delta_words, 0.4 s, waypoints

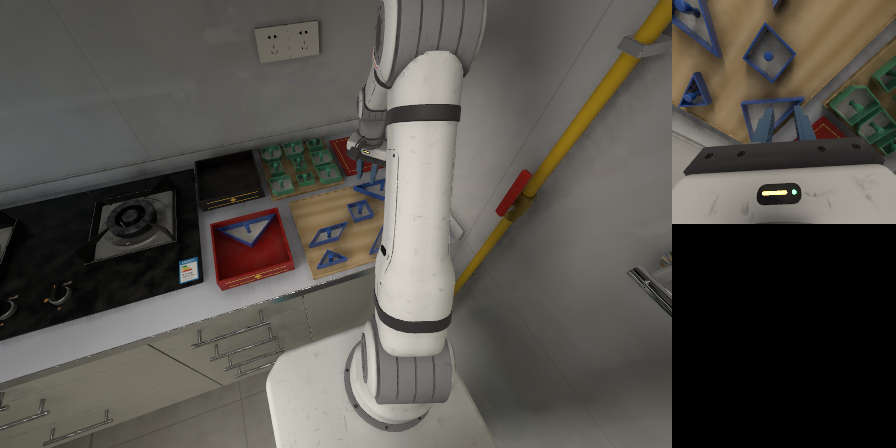R 87 602 620, 0 100 0, -90 0 43, 28. Base. Camera 688, 0 80 60, 100 0 0

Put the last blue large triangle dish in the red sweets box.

R right 58 down 3 away 25 tipaway 0 B500500500
